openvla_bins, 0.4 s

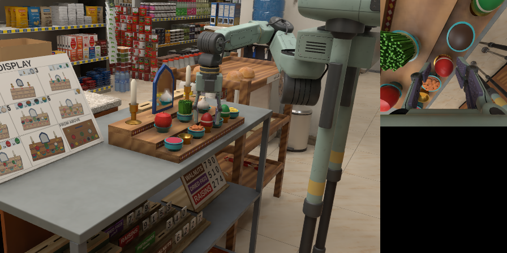R 55 -30 1383, -5 95 31, 100 5 1, 56. Base. Camera 475, 5 -95 -31

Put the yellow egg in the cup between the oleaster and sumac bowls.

133 85 128 129 120 126 119 128 128 128
